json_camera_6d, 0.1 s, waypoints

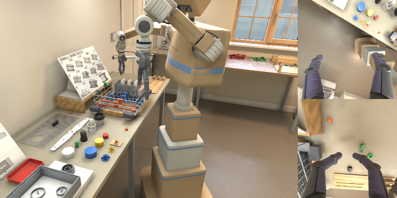R -230 -228 1852, -3 91 42, 25 -40 88, 27, tips 0 -22 146, 0 21 146. L -23 -43 846, -3 90 43, -22 -43 88, 126, tips 0 75 146, 0 -74 147. Base. Camera 725, 3 -90 -43
{"right": {"position": [-0.230, -0.228, 1.852], "rotation": [-0.967, -0.133, 0.218, 0.254, -0.402, 0.880], "gripper": 0.027, "thumb": [0.000, -0.022, 0.146], "index": [0.000, 0.021, 0.146]}, "left": {"position": [-0.023, -0.043, 0.846], "rotation": [-0.975, 0.067, -0.211, -0.219, -0.428, 0.877], "gripper": 0.126, "thumb": [0.000, 0.075, 0.146], "index": [0.000, -0.074, 0.147]}, "base": [0.000, 0.000, 0.000]}

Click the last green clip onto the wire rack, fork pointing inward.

{"right": {"position": [-0.219, -0.223, 1.905], "rotation": [-0.955, -0.157, 0.250, 0.293, -0.410, 0.864], "gripper": 0.026, "thumb": [0.000, -0.021, 0.146], "index": [0.000, 0.021, 0.146]}, "left": {"position": [-0.023, -0.043, 0.846], "rotation": [-0.975, 0.066, -0.211, -0.219, -0.429, 0.877], "gripper": 0.126, "thumb": [0.000, 0.075, 0.146], "index": [0.000, -0.074, 0.147]}, "base": [0.000, 0.000, 0.000]}
